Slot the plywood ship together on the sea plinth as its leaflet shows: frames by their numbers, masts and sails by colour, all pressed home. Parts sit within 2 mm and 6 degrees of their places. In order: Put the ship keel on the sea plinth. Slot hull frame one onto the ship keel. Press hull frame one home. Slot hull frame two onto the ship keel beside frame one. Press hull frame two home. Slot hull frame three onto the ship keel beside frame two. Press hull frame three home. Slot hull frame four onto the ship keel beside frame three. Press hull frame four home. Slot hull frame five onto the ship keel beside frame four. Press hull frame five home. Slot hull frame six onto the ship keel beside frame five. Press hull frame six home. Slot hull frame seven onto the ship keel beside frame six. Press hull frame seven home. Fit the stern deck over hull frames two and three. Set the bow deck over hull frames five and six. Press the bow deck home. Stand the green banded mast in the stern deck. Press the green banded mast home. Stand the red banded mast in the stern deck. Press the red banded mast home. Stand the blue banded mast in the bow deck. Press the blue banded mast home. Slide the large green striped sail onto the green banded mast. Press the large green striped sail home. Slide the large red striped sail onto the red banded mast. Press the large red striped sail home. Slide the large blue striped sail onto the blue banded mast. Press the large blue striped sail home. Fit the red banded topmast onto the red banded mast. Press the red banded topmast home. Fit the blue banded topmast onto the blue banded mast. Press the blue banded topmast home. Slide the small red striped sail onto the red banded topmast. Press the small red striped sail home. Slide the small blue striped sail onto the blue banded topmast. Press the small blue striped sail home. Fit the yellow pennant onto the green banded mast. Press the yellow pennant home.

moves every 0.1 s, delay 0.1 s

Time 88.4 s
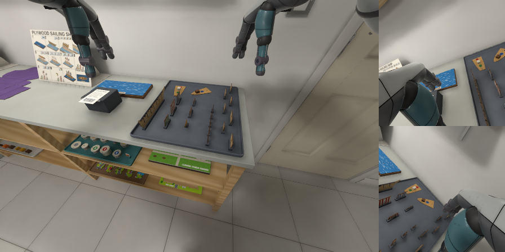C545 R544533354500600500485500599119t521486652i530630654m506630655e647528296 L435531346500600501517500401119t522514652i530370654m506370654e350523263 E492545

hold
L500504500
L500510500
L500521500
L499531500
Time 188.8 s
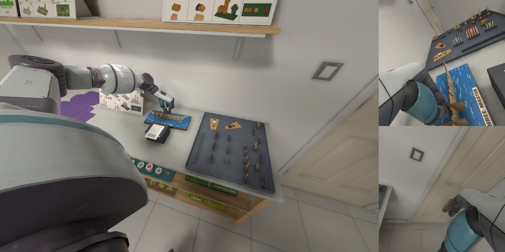C544 R640537275500600500573500568119t521486652i530630654m506630655e645542162 L460641435505600500400505498000t521454654i525436655m509445580e378545351 E548544

Lt500501500i500499500
L500500500
Lt501501499i500499500
Li500497501
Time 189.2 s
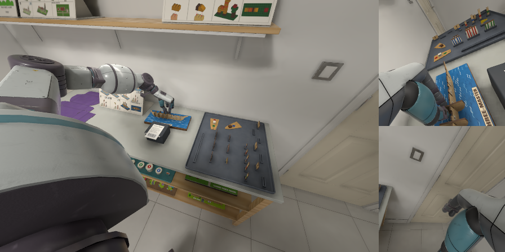C544 R640537275500600500573500568119t521486652i530630654m506630655e645542162 L460641435504600500400504499000t521456654i526436655m509445580e378545351 E548544

Lt500502500i499494502
Lt500505500i498489501m500501504
L500500500t500508500i498486500m500500507
Lt500508499m500501509
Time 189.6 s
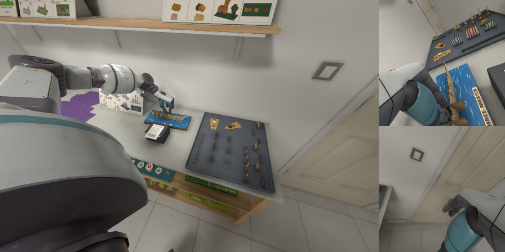C544 R640537275500600500573500568119t521486652i530630654m506630655e645542162 L460641435505600500400504499004t521461654i524428657m509445584e378545351 E548544

Lt500504499m500500507
Lt500504500i499498499m500501504
Li500500499m500500503
Lt500504501
L499498500t500505501
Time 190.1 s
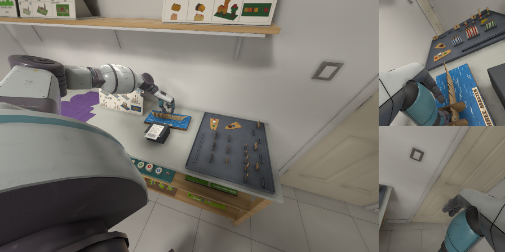C544 R640537275500600500573500568119t521486652i530630654m506630655e645542162 L460641435505600500400505499009t521463653i524422655m509446592e378545351 E548544

L499491500
L499484500500499500500t500505501
L497483498499496502500
L495488495499491503500t500499500
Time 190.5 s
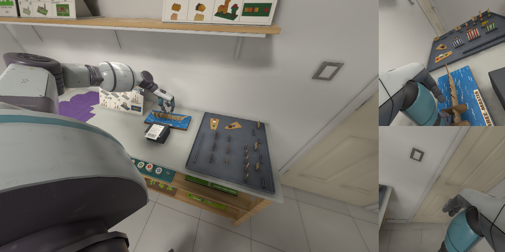C544 R640537275500600500573500568119t521486652i530630654m506630655e645542162 L460636434503600499400503496014t521468654i524421655m509446593e377542350 E548544

L493494492499487505500t500496500
L491498490499484506500e488482489
L491500490499483506500t500496500e490482490
L492499492499485505500e492483491
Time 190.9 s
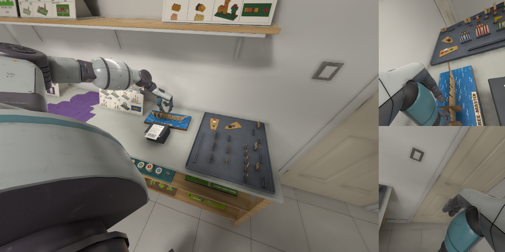C544 R640537275500600500573500568119t521486652i530630654m506630655e645542162 L456635431496600498403496475010t522464654i524421655m509446593e372534346 E548544

L493501493499488504500e494487493
L496502495499492503500e497491496
L498506498500496502500e500498500
L499511499
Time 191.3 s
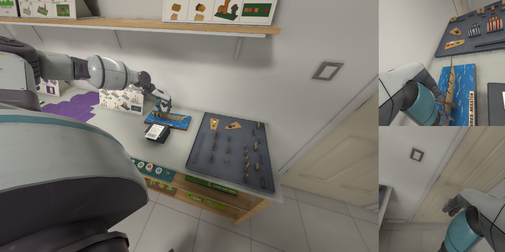C544 R640537276500600500573500568119t521486652i530630654m506630655e645542162 L454636428492600496408490463008t522462654i524421655m509446593e371531345 E548544

L500511500
L499511500500500500500
L498511499
Li499498501
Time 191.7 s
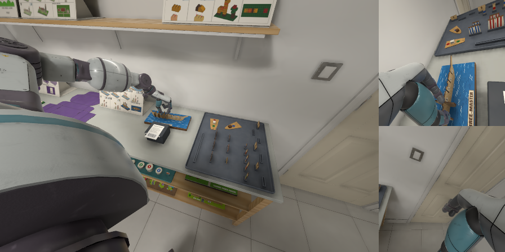C544 R640538276500600500573500568119t521486652i530630654m506630655e645542163 L454638429493600497408492463007t522462654i524423654m509446593e371532346 E548544

L498510500
Li499497502
L497509500t500502500i499494502
L497501499t500504500i499491502
L499492500i499490501
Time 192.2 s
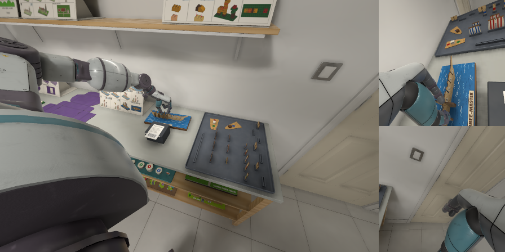C544 R640538276500600500573500568119t521486652i530630654m506630655e645542162 L454638429493600496408492463010t522464654i523422655m509446593e371531345 E548544

L510481500i499491501
L524472500500501500500i499497500
L539476497502503498500i500502499
L550485496503505497500i500504499
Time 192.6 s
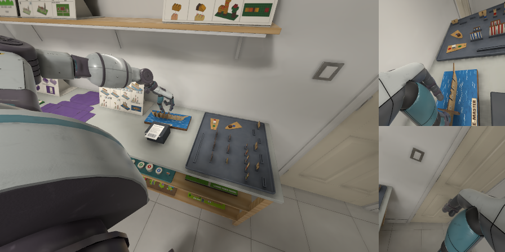C544 R640537276500600500573500568119t521486652i530630654m506630655e645542162 L463629428493600497407493464016t521466654i522415655m509446593e372531346 E548544

L556494496503506497500
L557499498503505497500
L557501498503505497500
L557500497503505497500
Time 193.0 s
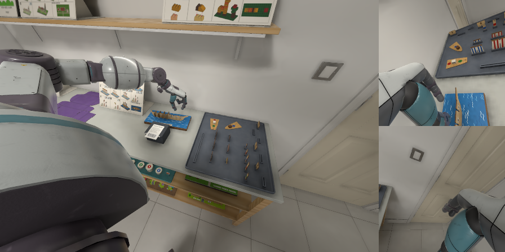C544 R640537276500600500573500568119t521486652i530630654m506630655e645542162 L486627427497600502404498471014t521466654i523417655m509446593e379544352 E548544

L557500496503505498500
L557501496503504498500
L557501496503504498500
L556501497504504497500
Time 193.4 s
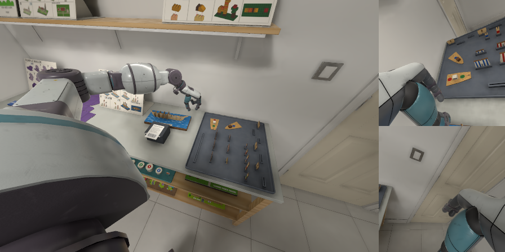C544 R640537276500600500573500568119t521486652i530630654m506630655e645542162 L510627427500600505403501477014t521466654i523418655m509446593e391560359 E548544

L556501497504504497500e535528514
L556501497504505497500e538526514
L557501496504505498500
L557501496504504498500
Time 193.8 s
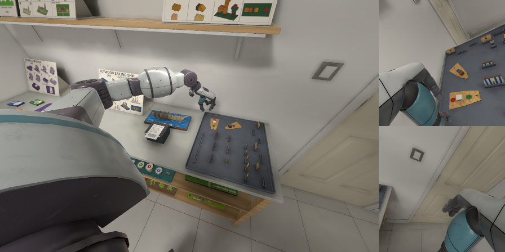C544 R640537275500600500573500568119t521486652i530630654m506630655e645542162 L533628426504599510401505484014t521466654i523418655m509446593e406571365 E548544

L557500496504504498500
L557501496504504497500
L556501496504504498500
L556501496504504498500
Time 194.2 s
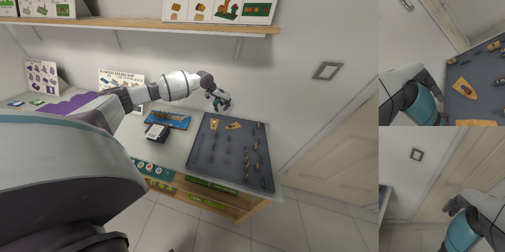C544 R640537275500600500573500568119t521486652i530630654m506630655e645542162 L556628425507599515401509490014t521466654i523418655m509446593e425580369 E548544

L557501496504504498500e548511505
L557502497504504498500
L556500497504505498500
L556502496504505498500
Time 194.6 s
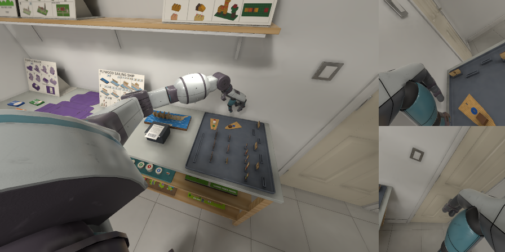C544 R640537275500600500573500568119t521486652i530630654m506630655e645542162 L580628424510598518401511497014t521466654i523418655m509446593e446585370 E548544

L556501497504504497500
L556502497505504497500
L556503497505504498500
L555505496505504498500e551500493
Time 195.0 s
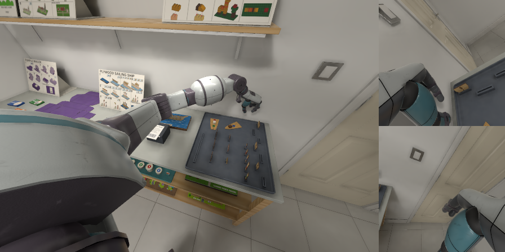C544 R640537275500600500573500568119t521486652i530630654m506630655e645542162 L604629423514596523401514504014t521466654i523418655m509446593e468587369 E548544

L549511497505504498500e545500491
L540516498504503498500
L525519499
L511518500
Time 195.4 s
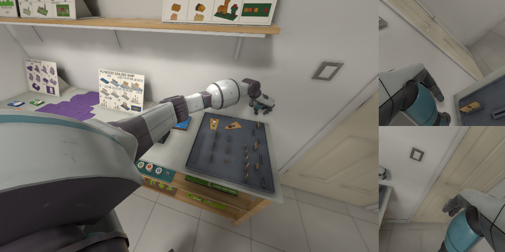C544 R640538275500600500573500568119t521486652i530630654m506630655e645542162 L621634423517595526402515509014t522466654i523418655m509446593e485588365 E548544

L501512501501500499500
hold
hold
L500500500
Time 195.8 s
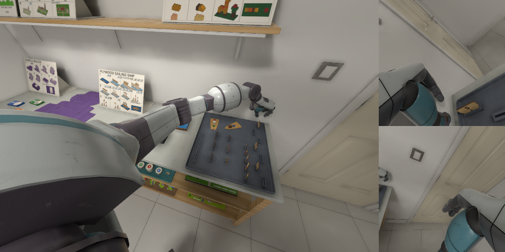C544 R640537275500600500573500568119t521486652i530630654m506630655e645542162 L622637423518595527402516509014t521466654i523418655m509446593e486589364 E548544

L501502499t500498500i500502500
L500507495t500494500i501505500
L498513490500500501500
L498517490t500494500i501505500
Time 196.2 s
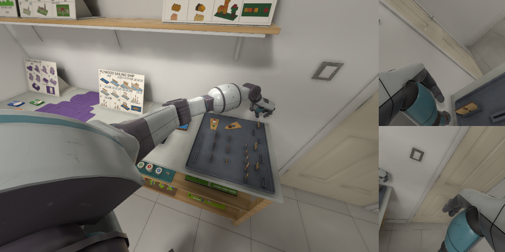C544 R640538275500600500573500568119t521486652i530630654m506630655e645542162 L621640421517595527402516509008t522462654i524422655m509446593e485591364 E548544

L498518492t500495500i500505500
L499517495t500495500i500505500
L500515498t500495500i501505500
Lt500495500i501505500
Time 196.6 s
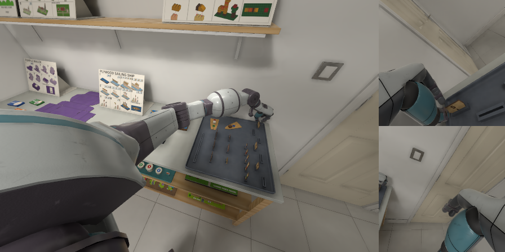C544 R640537275500600500573500568119t521486652i530630654m506630655e645542162 L621646419517595527402515509000t522456654i524427655m509446593e484594362 E548544

L500504500t500495500i501505500
Lt499494499i500505500
Lt499498499i500504500
Lt500496498i500503498m500500499
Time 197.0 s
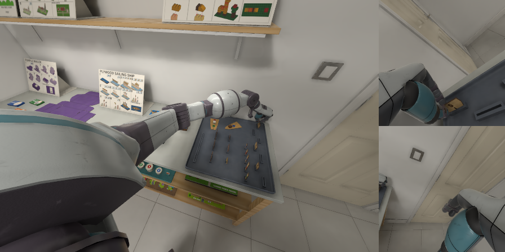C544 R640537275500600500573500568119t521486652i530630654m506630655e645542162 L621647419517595527402515509000t521452654i524432656m509446593e484594362 E548544

Lt501494498i501505498m500501496
Lt501493498i501504498
Li501505498m500500496
Lm500500496
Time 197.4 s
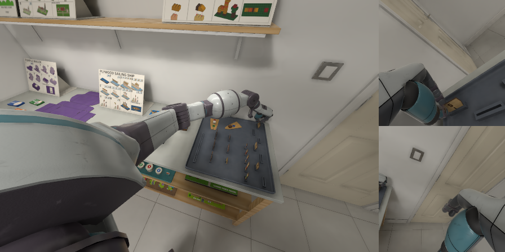C544 R640537275500600500573500568119t521486652i530630654m506630655e645542162 L621648419517595527402515509000t521451653i525432655m509446589e484594362 E548544

Lm500500496
Lm500500496
hold
L500499499m500499497
